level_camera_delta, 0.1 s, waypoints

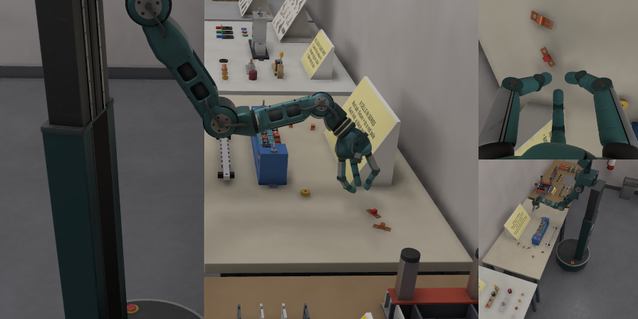R 344 778 1455, 25 97 -5, -83 24 50, 25, tips 0 -20 152, 18 10 153, -18 10 152. Base. Camera 856, 1 44 90, 100 -3 0

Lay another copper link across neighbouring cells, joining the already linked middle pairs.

R546526429489493495499t500500500i500500500m500500500
